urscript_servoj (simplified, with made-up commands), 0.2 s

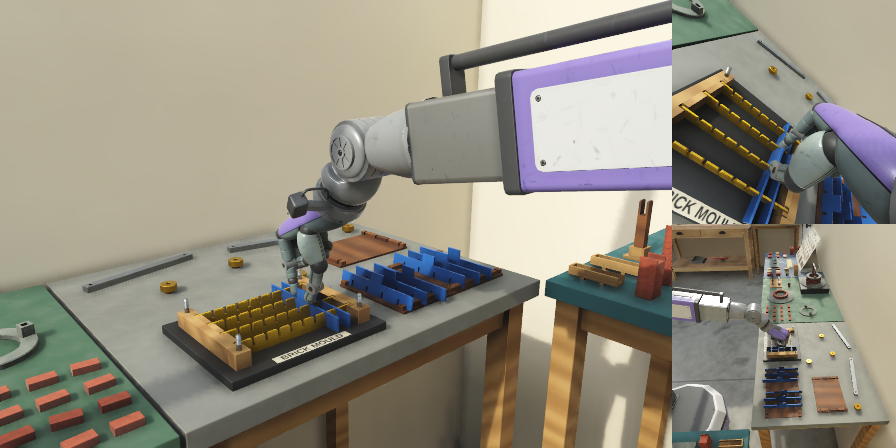R joints -9 80 88 -1 -42 0, 713 114 43, 1 -1 -100, 99 15 1, 3, tips 15 31 122, 15 65 123, 7 33 70, -8 29 65, -17 31 56. Torso joints 697. Base. Camera 70 438 337, 83 -49 -27, -51 -86 -1
servoj([-0.1502, 1.3942, 0.088, -0.0129, -0.7396, 0.0073])
rq_move(247)
set_thumb([0.015, 0.031, 0.122])
set_index([0.015, 0.065, 0.123])
set_middle([0.007, 0.033, 0.070])
set_ring([-0.008, 0.029, 0.065])
set_little([-0.017, 0.031, 0.056])
set_torso([0.697])
set_base([0.000, 0.000, 0.0000])

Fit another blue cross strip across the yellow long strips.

rq_move(255)
set_thumb([0.016, 0.038, 0.120])
set_index([0.016, 0.058, 0.122])
set_middle([0.007, 0.032, 0.070])
set_ring([-0.008, 0.029, 0.064])
set_little([-0.016, 0.031, 0.057])
